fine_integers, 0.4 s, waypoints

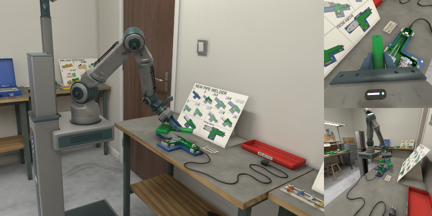R 490 -254 75, 49 -57 -66, -76 -65 1, 35. Base. Camera -381 -1398 575, 53 80 -26, 84 -54 4
48981,-25435,7474,23449,-10712,10631,3493,0,0,0

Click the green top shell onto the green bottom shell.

48934,-31996,7589,19369,-15191,8778,2133,-2,-2,0
